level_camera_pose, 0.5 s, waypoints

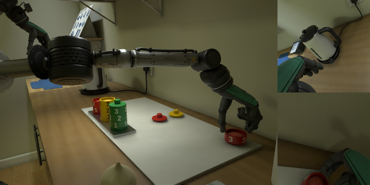R 273 251 559, 0 100 -1, 100 0 3, 57, tips 13 7 124, 21 79 127, 4 78 126, -10 41 59, -22 41 53. L -445 33 965, 0 100 0, -51 0 -86, 96, tips 15 12 123, 21 -106 124, 4 -106 125, -13 -107 122, -28 -104 102. Base. Camera 305, -1 24 97, 100 4 0
R568563390500600499600500503057t500500500i500500500m500500500r500500500l500500500 L389508491500600500449500414096t500500500i500500500m500500500r500500500l500500500 B500500500

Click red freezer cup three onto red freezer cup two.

R567567389499600499600501503063t502501500i503506499m502508499r500497505l501498505 B500499500
